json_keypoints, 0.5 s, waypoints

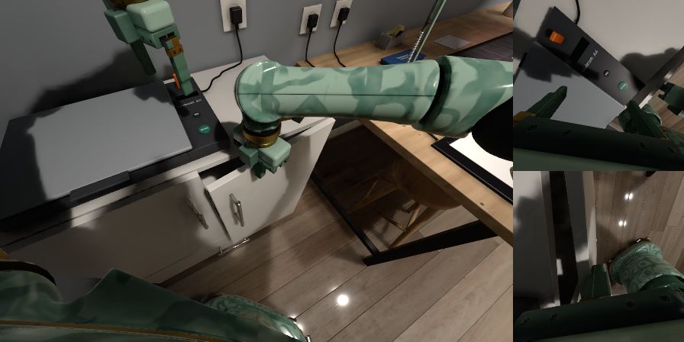R 468 85 781, -1 -1 -100, -44 -90 1, 0. L 529 304 944, 0 -1 -100, -34 -94 0, 110. Camera 235 21 1150, 53 16 -83, 30 -95 0
{"right": {"points": [468.9, 85.3, 901.2, 472.2, 93.5, 781.1, 463.4, 75.5, 781.3]}, "left": {"points": [528.5, 304.3, 1063.7, 507.0, 242.7, 943.9, 550.9, 364.6, 943.4]}}

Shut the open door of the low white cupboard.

{"right": {"points": [486.8, 108.1, 901.0, 491.3, 116.6, 780.9, 482.0, 98.7, 781.0]}, "left": {"points": [528.6, 303.9, 1063.5, 507.2, 242.4, 943.7, 551.1, 364.2, 943.3]}}
